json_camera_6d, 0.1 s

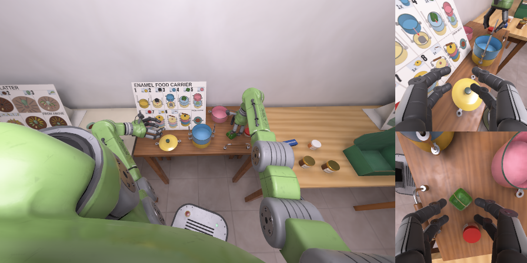R 222 -19 850, -11 53 84, 16 -82 54, 52, tips 19 -34 146, 18 34 147, -18 34 147, -18 -34 147. L -207 -21 770, 70 -5 71, 52 71 -47, 39, tips 19 27 147, 18 -27 147, -18 -27 147, -18 27 147. Base. Camera 782, 0 -55 -84
{"right": {"position": [0.222, -0.019, 0.850], "rotation": [-0.981, -0.193, -0.002, 0.161, -0.825, 0.542], "gripper": 0.052, "thumb": [0.019, -0.034, 0.146], "index": [0.018, 0.034, 0.147], "middle": [-0.018, 0.034, 0.147], "ring": [-0.018, -0.034, 0.147]}, "left": {"position": [-0.207, -0.021, 0.770], "rotation": [0.484, -0.699, -0.526, 0.524, 0.713, -0.466], "gripper": 0.039, "thumb": [0.019, 0.027, 0.147], "index": [0.018, -0.027, 0.147], "middle": [-0.018, -0.027, 0.147], "ring": [-0.018, 0.027, 0.147]}, "base": [0.000, 0.000, 0.000]}

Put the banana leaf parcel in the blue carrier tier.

{"right": {"position": [0.222, -0.018, 0.850], "rotation": [-0.981, -0.192, -0.003, 0.160, -0.827, 0.539], "gripper": 0.052, "thumb": [0.019, -0.035, 0.147], "index": [0.018, 0.033, 0.147], "middle": [-0.018, 0.034, 0.147], "ring": [-0.018, -0.034, 0.147]}, "left": {"position": [-0.207, -0.021, 0.770], "rotation": [0.484, -0.699, -0.526, 0.524, 0.713, -0.466], "gripper": 0.039, "thumb": [0.019, 0.027, 0.147], "index": [0.018, -0.027, 0.147], "middle": [-0.018, -0.027, 0.147], "ring": [-0.018, 0.027, 0.147]}, "base": [0.000, 0.000, 0.000]}
